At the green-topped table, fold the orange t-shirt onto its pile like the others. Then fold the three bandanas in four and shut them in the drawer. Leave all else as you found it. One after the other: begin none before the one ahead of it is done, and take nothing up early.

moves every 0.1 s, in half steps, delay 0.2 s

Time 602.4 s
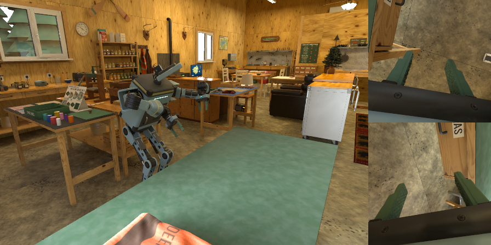C517 R493635632556570456555429457080e417567602 L542605695503591458419527552062e554590784

L476436507473498518526e496492534
L485462505
L494488501495500505500
hold
hold
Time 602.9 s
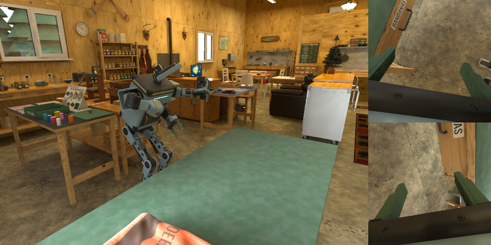C517 R493635632556570456555429457080e417567602 L536591697492580440414526545110e553588793

hold
hold
hold
hold
hold
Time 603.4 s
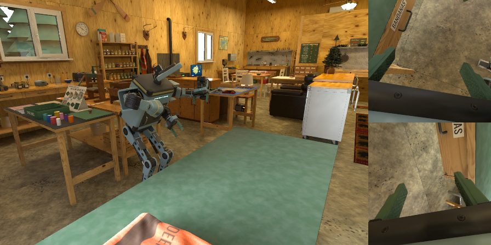C517 R493635632556570456555429457080e417567602 L536591696492579440414525545110e553589793

hold
hold
hold
hold
hold
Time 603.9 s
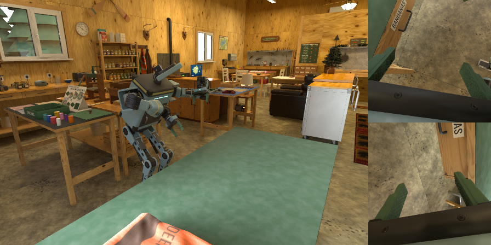C517 R493635632556570456555429457080e417567602 L536591696492579440414525545110e553589793

done
